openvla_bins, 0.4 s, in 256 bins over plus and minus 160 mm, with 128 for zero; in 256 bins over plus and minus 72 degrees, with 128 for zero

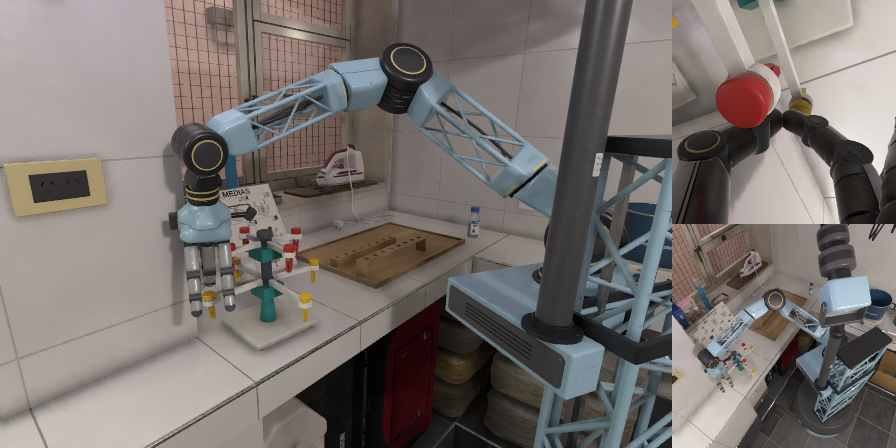R -271 110 828, -9 89 45, 35 45 -82, 0, tips 0 -13 176, 30 112 167, 0 7 178, -30 116 164. Base. Camera 503, 1 -96 -27

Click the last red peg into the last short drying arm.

128 142 130 128 128 128 0 128 127 128 128 127 129 128 128 128 128 126 129 128 128 128
